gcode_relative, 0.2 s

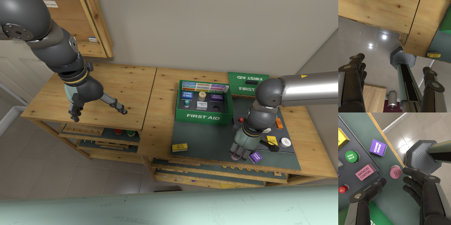R 328 -308 949, -9 -11 -99, -78 63 0, 37, tips 0 -28 145, 23 26 146, 0 27 147, -23 26 146. L 408 209 1142, 0 0 -100, 0 -100 0, 126, tips 0 76 145, 23 -74 147, 0 -74 147, -23 -74 147. Base. Camera 125 -4 1551, 55 -2 -83, -4 -100 0

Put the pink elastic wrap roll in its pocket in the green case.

T1 G91 G1 X-6.8 Y-4.3 Z-5.7 A0.0 B0.0 C-0.3 S36.8
